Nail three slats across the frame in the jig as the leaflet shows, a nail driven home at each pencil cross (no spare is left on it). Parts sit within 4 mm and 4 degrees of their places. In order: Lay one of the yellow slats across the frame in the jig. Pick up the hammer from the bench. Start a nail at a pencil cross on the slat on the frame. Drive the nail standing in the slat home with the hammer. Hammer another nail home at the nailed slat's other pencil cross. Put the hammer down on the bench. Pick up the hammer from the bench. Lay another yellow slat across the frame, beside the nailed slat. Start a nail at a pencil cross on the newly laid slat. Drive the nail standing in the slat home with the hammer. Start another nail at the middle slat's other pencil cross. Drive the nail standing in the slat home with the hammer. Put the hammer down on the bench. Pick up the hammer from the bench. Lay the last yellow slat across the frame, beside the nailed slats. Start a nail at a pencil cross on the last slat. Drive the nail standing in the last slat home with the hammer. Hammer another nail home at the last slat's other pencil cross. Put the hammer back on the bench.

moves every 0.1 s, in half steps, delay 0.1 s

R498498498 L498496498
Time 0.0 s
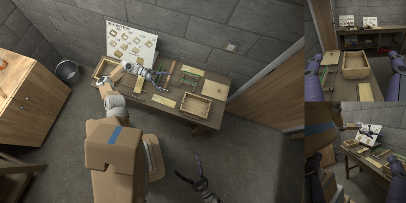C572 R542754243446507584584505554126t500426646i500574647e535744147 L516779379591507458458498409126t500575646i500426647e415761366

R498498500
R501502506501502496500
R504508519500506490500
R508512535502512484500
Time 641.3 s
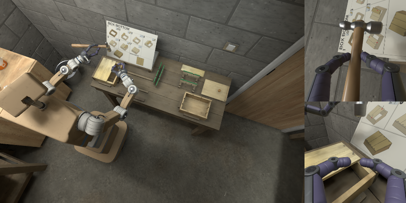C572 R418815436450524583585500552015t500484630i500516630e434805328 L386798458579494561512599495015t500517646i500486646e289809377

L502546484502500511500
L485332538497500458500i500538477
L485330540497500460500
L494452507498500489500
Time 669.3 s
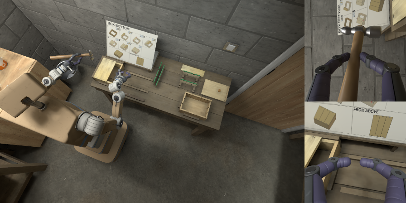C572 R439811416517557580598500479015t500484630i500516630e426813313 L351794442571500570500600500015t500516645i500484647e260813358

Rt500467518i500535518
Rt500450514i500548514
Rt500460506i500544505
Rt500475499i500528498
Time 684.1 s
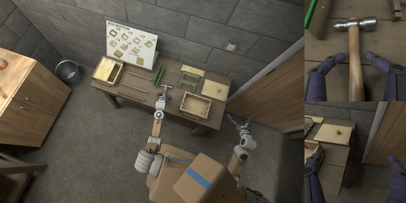C572 R646795319518557580598500478126t500425646i500573646e616798218 L518840379517574565597500475040t500528646i500472646e497795273

L500498498
L500500498
hold
L500500498
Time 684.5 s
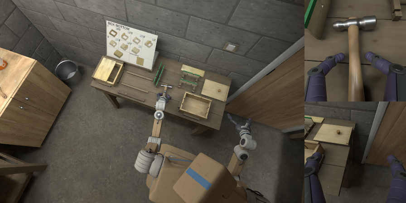C572 R646795319518557580598500478126t500425646i500573646e616798218 L519841379517574565597500475040t500528646i500472646e497795273

L500500498
hold
L498500498
hold
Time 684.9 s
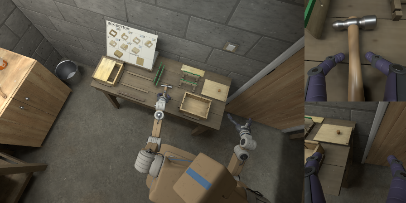C572 R646795319518557580598500478126t500425646i500573646e616798218 L519841379517574565597500475040t500528646i500472646e497795273

L500500498
L500500498
hold
L500498498
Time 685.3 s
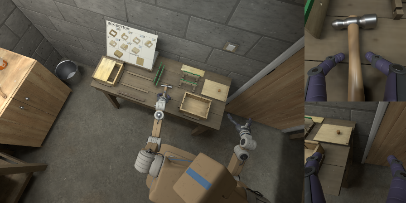C572 R646795319518557580598500478126t500425646i500573646e616798218 L519842379517574565597500475040t500528646i500472646e497795273

L500500498
hold
L500496498i500501500
Lt500496499i500506499
Lt500493499i500511498
Lt500491498i500513497
hold
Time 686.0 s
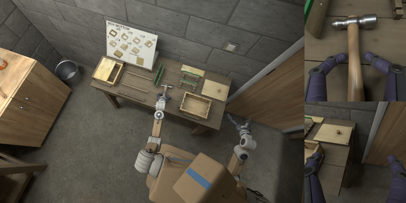C572 R646795319518557580598500478126t500425646i500573646e616798218 L519842379517574565597500475032t500525645i500476645e497795273

Lt500493499i500509498
Lt500505502i500494502
L499494496t500504502i500496502
L498492498498500502500t500493498i500513496
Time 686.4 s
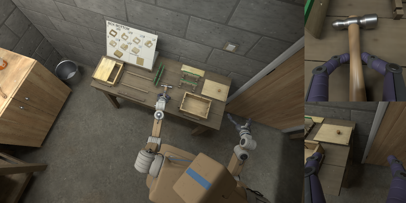C572 R645795319518557580598500478126t500425646i500573646e616798218 L519842379517574565597500475020t500519644i500483644e497795273

L498492498t500478491i500531486
Lt500473487i500538479
Lt500476488i500534480
Lt500475488i500534480
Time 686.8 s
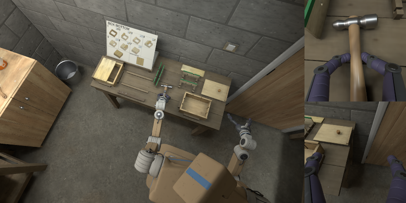C572 R645795319518557580598500478126t500425646i500573646e616798218 L518842379516575564597500475016t500518644i500486644e497795273

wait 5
Lt500482493i500526488
Lt500495498i500508497
Lt500501500i500499500
Lt500503500i500497500
Lt500503500
hold
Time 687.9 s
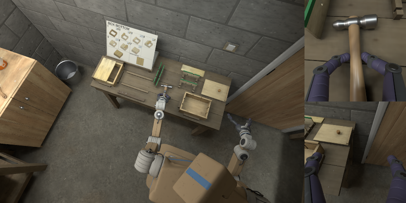C572 R645795319518557580598500478126t500425646i500573646e616798218 L518841379516575564597500475020t500520645i500483645e497795273

Lt500500499
Lt500499500
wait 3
L502496502
L505496507
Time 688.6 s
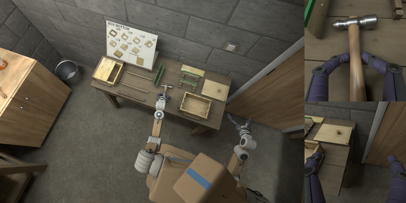C572 R645795319518557580598500478126t500425646i500573646e616798218 L518841379516575564597500475022t500520645i500482645e497795273

hold
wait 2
Lt500498502i500502502
L500496498
Lt500498501i500502501
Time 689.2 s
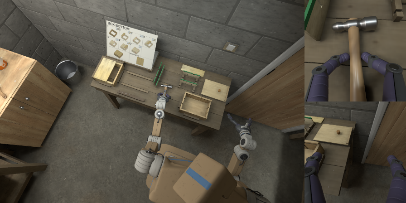C572 R645795319518557580598500478126t500425646i500573646e616798218 L519841380516575564597500475021t500520646i500482646e497794275

Lt500498500i500499500
Lt500489496i500516494
Lt500479491i500530485
Lt500472485i500540476
hold
Li500539476
hold
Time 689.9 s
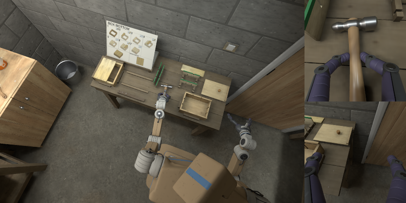C572 R645795319518557580598500478126t500425646i500573646e616798218 L519841380516575564597500475015t500516645i500484646e497794275

hold
L503478497505500513500
L507464497508500528500
L509464496510500535500
L509472496510500535500
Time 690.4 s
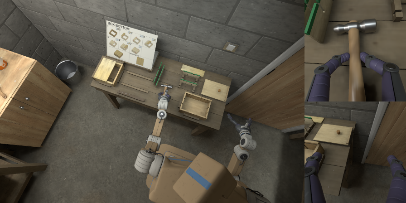C572 R645795319518557580598500478126t500425646i500573646e616798218 L520837380506574567596514475015t500516645i500484646e495794276

L507478495508500535500
L505480495510500535500
L503484495511504533500
L501484496511510533500
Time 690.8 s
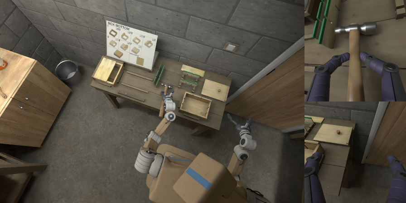C572 R646795319518557580598500478126t500425646i500573646e616798218 L520834379490569571590537477015t500516645i500484646e495792280

L501486496511512533500
L501488496513512532500
L503488497513512532500e503492513
L501488496513512532500
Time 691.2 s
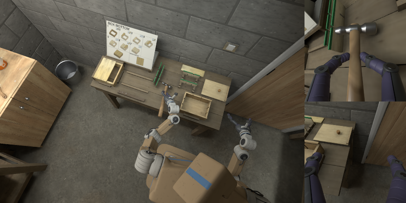C572 R646795319518557580598500478126t500425646i500573646e616798218 L520832379479558579573563474015t500516645i500484646e495790284

L498490498512514529500
L497492497514516528500
L495494497515518526500
L495496497515520526500
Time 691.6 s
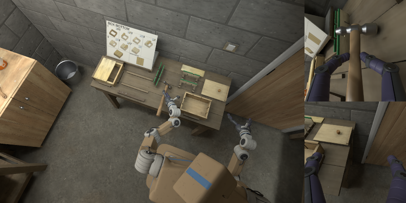C572 R646795319518557580598500478126t500425646i500573646e616798218 L520830379476546585557578473015t500516645i500484646e494790284

L493498496515520526500
L491498496517520524500
L490498498517522522500
L490498500518522521500
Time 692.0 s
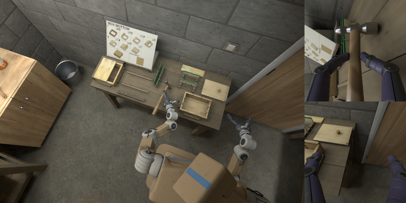C572 R646795319518557580598500478126t500425646i500573646e616798218 L519830380484530594533591476015t500516645i500484646e488792282

L490496498518522521500
L492492498518524521500
L492478498520524519500
L496460499521524517500
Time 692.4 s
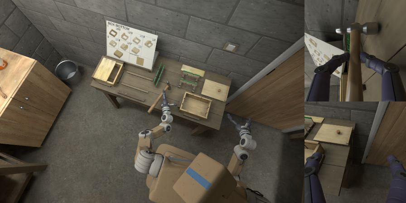C572 R645795319518557580598500478126t500425646i500573646e616798218 L517830380497516599515598484015t500516645i500484646e480792282

L500440498518524512500e440480519
L503422497514526509500
L510406494507530504500
L519398488504532501500
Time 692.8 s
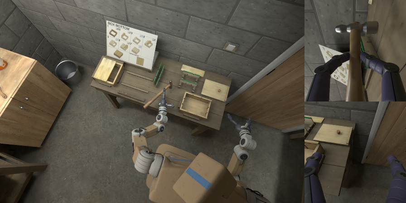C572 R645795319518557580598500478126t500425646i500573646e616798218 L517819380512507599504600493015t500516645i500484646e469788285

L535404471504532499500
L553418455504532499500
L566428443506532499500e470470514
L572436438506530499500e485478513
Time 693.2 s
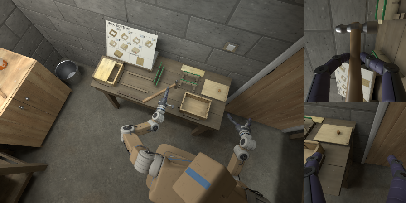C572 R645795319518557580598500478126t500425646i500573646e616798218 L525801374535505594502600494015t500516645i500484646e453779288

L572444438504528499500e494486509
L571444440504528499500e498488510
L572444438506528499500e501488513
L572446438506528499500
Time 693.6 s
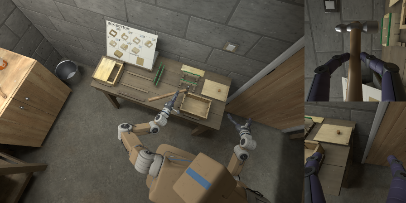C572 R645795319518557580598500478126t500425646i500573646e616798218 L541789361554503584500600496015t500516645i500484646e451775290

L574444437504530499500
L569446440504528499500
L541464462502516498500
L516484485
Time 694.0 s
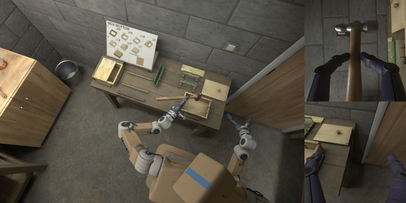C572 R645795319518557580598500478126t500425646i500573646e616798218 L556778348570501571499600499015t500516645i500484646e452773293

L503494497500502498500
hold
hold
hold
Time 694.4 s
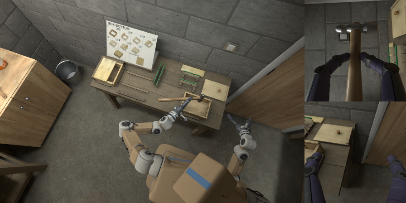C572 R645795319518557580598500478126t500425646i500573646e616798218 L558777347572501569499600499015t500516645i500484646e452772293

Le501514488
Le503532470
Le505540460
Le508542457
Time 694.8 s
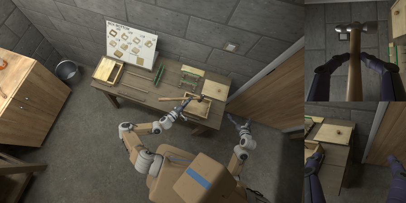C572 R645795319518557580598500478126t500425646i500573646e616798218 L558777347572501569499600499015t500516645i500484646e452775290

Le512540456
Le517542453
Le523542452
Le528540451
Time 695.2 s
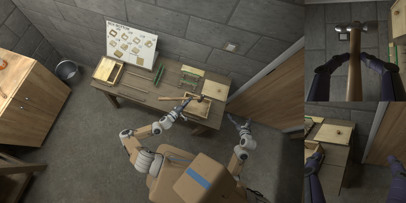C572 R645794319518557580598500478126t500425646i500573646e616798218 L558777347572501569499600499015t500516645i500484646e454784280

Le534538450
Le526526465
hold
hold
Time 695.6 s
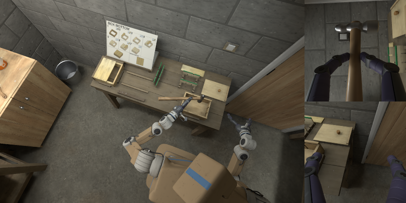C572 R645795319518557580598500478126t500425646i500573646e616798218 L558777346572501569499600499015t500516645i500484646e460792270

hold
B501500504
B503500512
B506500521
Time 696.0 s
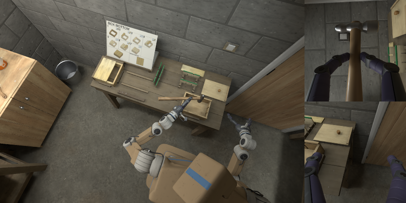C572 R645795319518557580598500479126t500425646i500573646e616798218 L558777347572501570499600499015t500516645i500484646e460792270

L500496500 B509501530
B511501538
B513501546
B515502552
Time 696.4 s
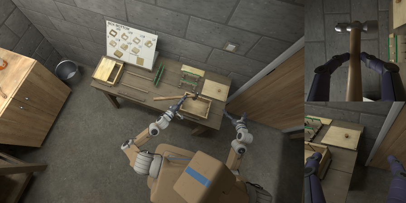C572 R637795331511557581599500487126t500425646i500573646e616798228 L548777351566501575499600499015t500516645i500484646e457792266

B517502559
B518502564
B520502570
B521503575
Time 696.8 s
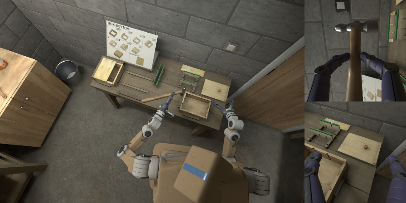C572 R617795351496557582600500505126t500425646i500573646e615798246 L526777355551501586500600499015t500516645i500484646e451792256

B522503578
B523503581
B523503580
Lt500474487i500540475 B523503583
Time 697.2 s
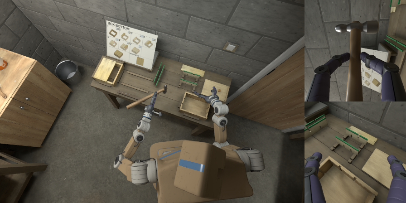C572 R586795372477557579596500528126t500425646i500573646e608798270 L496777355530501595500600499015t500516645i500484646e446792241

B523503583
B522503579
B522502576
B521502574
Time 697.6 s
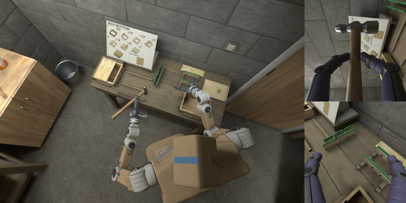C572 R548795386459557571586500551126t500425646i500573646e595798293 L465777347506501600500600499015t500516645i500484646e445792224

B520503570
B519503567
B517502560
B515501554
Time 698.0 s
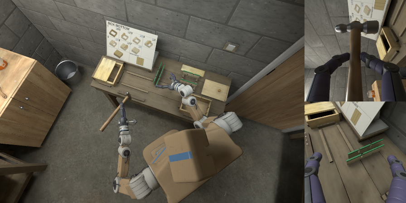C572 R513795391444557560573500568126t500425646i500573646e579798309 L441777335484501599500600499015t500516645i500484646e448792211

B513501546
B511501538
B509501530
B506500521
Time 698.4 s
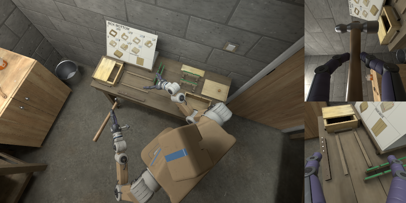C572 R490795389436557551563500578126t500425646i500573646e567798318 L426777323470501595500600499015t500516645i500484646e451792202

B504500514
hold
hold
R510498502500502500500t500501500i500499500 B500500500
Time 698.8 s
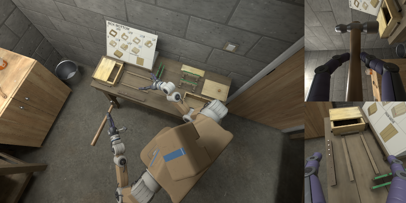C572 R482795388434557548559500581126t500425646i500573646e563798321 L422777320466501594500600499015t500516645i500484646e452792199

R543498520495514497500t500513500i500488500
R577498538491524494500
R594498546490530491500t500511500i500489500
R600500548488532489500t500507500i500489500
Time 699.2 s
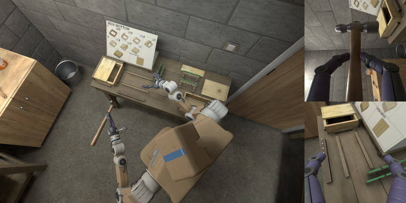C572 R491795392440560552566501575112t500435646i500564647e568798327 L422777320466501594500600499015t500516645i500484646e452792199

R598498547488532489500t500506500i500488500
R596498545490532491500t500505500i500489500
R598500547490532491500t500506500i500489500
R594502546488530491500t500507500i500488500
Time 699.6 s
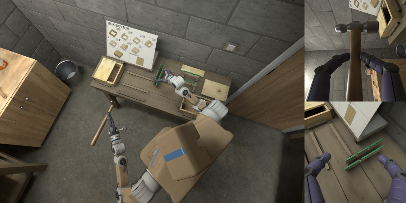C572 R515795404460569560584501554090t500444646i500550647e584795342 L422777320466501594500600499015t500516645i500484646e452792199

R594510546487532493500t500508500i500488500
R592518546487534493500t500508500i500495500
R592524546487536495500t500508500i500495500
R589528543486534497500t500508500
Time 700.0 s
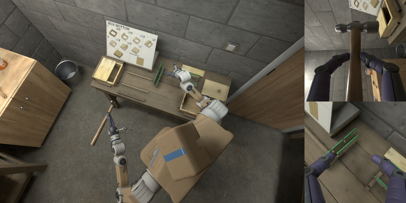C572 R536799415478577560595502532070t500454646i500539647e590793345 L422777320466501594500600499015t500516645i500484646e452792199

R587530542486534497500t500508500
R587530542486534497500t500504499i500488498
R586530544488534497500t500503500i500499500
R587530542488534497500
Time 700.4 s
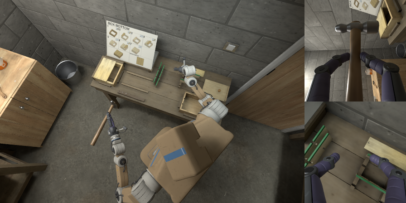C572 R552805423492583556599503510058t500461646i500535647e591793346 L422777320466501594500600499015t500516645i500484646e452792199

R587530542486534497500
R581526541488532497500i500503500
R550514524494520499500
hold
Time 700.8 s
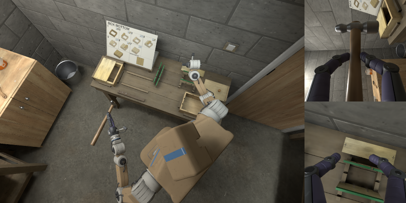C572 R573813433507588547599501483057t500463646i500536647e592790351 L422777320466501594500600499015t500516645i500484646e452792199

R500496498500500498500
R499496496
hold
hold
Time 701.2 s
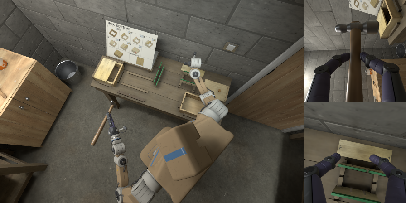C572 R573813434508588546598500482058t500463646i500537647e592790352 L422777320465501594500600499015t500516645i500484646e452792199

R514538511500504500500
R528576523500506500500
R524580520500504500500
R516566510
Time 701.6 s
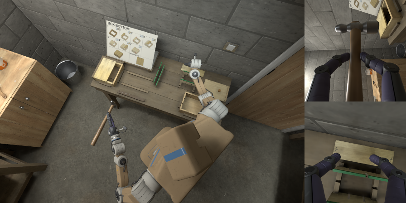C572 R577824437509589545598500480058t500463646i500537647e587792349 L422777320465501594500600499015t500516645i500484646e452792199

R509554504502502500500
R502542498
R500538498e492504490
R500534498
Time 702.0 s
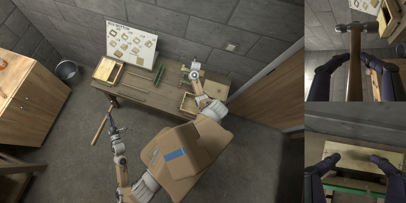C572 R579834438510589545598501478058t500463646i500537647e583793347 L422777320465501594500600499015t500516645i500484646e452792199

R501520496
hold
R500498498
hold
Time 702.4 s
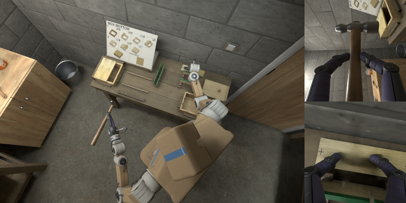C572 R578839438510588546598500479058t500463646i500537646e583794345 L422777320465501594500600499015t500516645i500484646e452792199

hold
hold
R500500498
R500502498
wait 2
R498502500i500500501
R483502502500498500500
R465502508
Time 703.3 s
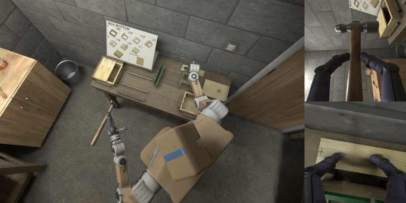C572 R578840438510588546598500478058t500463646i500538646e582794345 L422777320465501594500600499015t500516645i500484646e452792199

R456504513
R456502513500498502500t500503499i500494499
R457502511t500508499i500486498
R455502510500498502500t500513497i500478496
